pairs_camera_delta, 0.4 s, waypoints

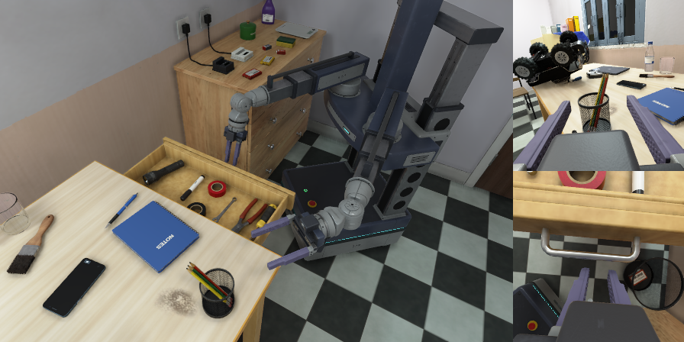R -102 -41 1272, -19 87 46, -87 -37 34, 26. L 18 178 734, -91 29 -29, -41 -64 65, 80. Camera 1523, 4 -73 -69

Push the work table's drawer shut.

R: position x=-31 y=+37 z=-40 rotation rx=+0.3 ry=+0.1 rz=-0.1 | L: position x=+0 y=+0 z=+0 rotation rx=-0.1 ry=+0.0 rz=+0.0
